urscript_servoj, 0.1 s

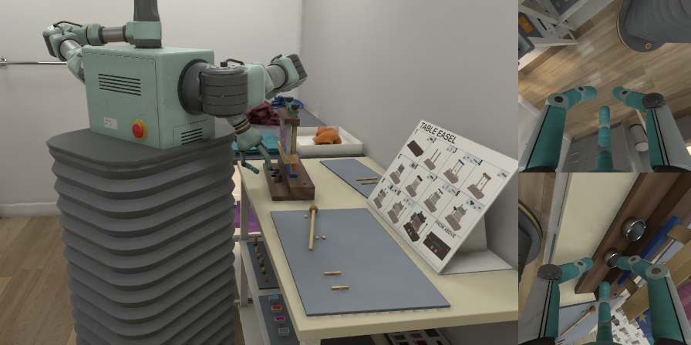R joints 93 -7 -120 85 -132 99 -66, 513 9 76, 31 -37 -88, 57 -67 48, 42, tips 0 -28 147, 25 15 147, -25 14 146. L joints 132 75 -116 134 146 -116 140, 318 351 281, 0 0 -100, -71 -71 0, 29, tips 0 22 147, 19 -11 147, -20 -11 147. Torso joints 394. Base. Camera -693 -838 571, 77 55 -33, 59 -81 2
servoj([1.6261, -0.1171, -2.1025, 1.4757, -2.3115, 1.7271, -1.1501]) # right
rq_move(180) # right
set_thumb([0.000, -0.028, 0.147]) # right
set_index([0.025, 0.015, 0.147]) # right
set_middle([-0.025, 0.014, 0.146]) # right
servoj([2.3109, 1.3104, -2.0189, 2.3307, 2.5546, -2.0197, 2.4474]) # left
rq_move(203) # left
set_thumb([0.000, 0.022, 0.147]) # left
set_index([0.019, -0.011, 0.147]) # left
set_middle([-0.020, -0.011, 0.147]) # left
set_torso([0.394])
set_base([0.000, 0.000, 0.0000])

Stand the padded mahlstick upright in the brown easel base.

servoj([1.6624, 0.0093, -2.0580, 1.7072, -2.2923, 1.7427, -1.0572]) # right
rq_move(222) # right
set_thumb([0.000, -0.021, 0.144]) # right
set_index([0.015, 0.009, 0.143]) # right
set_middle([-0.016, 0.009, 0.143]) # right
servoj([2.3116, 1.3083, -2.0189, 2.3318, 2.5555, -2.0188, 2.4497]) # left
set_middle([-0.019, -0.011, 0.146]) # left
set_base([0.000, 0.000, -0.0003])
